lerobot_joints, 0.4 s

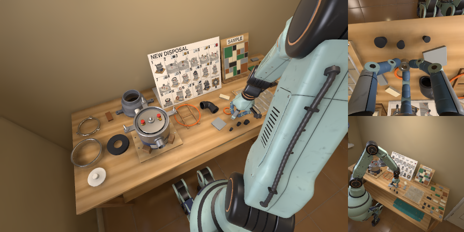R joints 44 16 122 14 34 -111, 264 -280 53, 1 -1 -100, 56 83 0, 20, tips 0 -22 146, 13 8 145, -14 9 145. Torso joints 180. Base. Camera 43 180 637, 50 -23 -83, -42 -91 0
{"j1.pos": 44.4, "j2.pos": 16.2, "j3.pos": 122.4, "j4.pos": 13.5, "j5.pos": 33.8, "j6.pos": -111.4, "grip.pos": 14, "thumb_x.pos": 0.0, "thumb_y.pos": -21.8, "thumb_z.pos": 145.6, "index_x.pos": 13.1, "index_y.pos": 8.0, "index_z.pos": 144.8, "middle_x.pos": -14.2, "middle_y.pos": 8.5, "middle_z.pos": 144.7, "t1.pos": 180.0, "forward.pos": 0.0, "left.pos": 0.0, "turn_left.pos": 0.0}

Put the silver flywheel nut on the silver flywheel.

{"j1.pos": 32.8, "j2.pos": 2.5, "j3.pos": 131.3, "j4.pos": 10.2, "j5.pos": 37.3, "j6.pos": -125.8, "grip.pos": 4, "thumb_x.pos": 0.0, "thumb_y.pos": -11.3, "thumb_z.pos": 140.5, "index_x.pos": 1.4, "index_y.pos": 0.4, "index_z.pos": 138.0, "middle_x.pos": -2.1, "middle_y.pos": 0.7, "middle_z.pos": 137.8, "t1.pos": 180.0, "forward.pos": 0.0, "left.pos": 0.0, "turn_left.pos": 0.0}
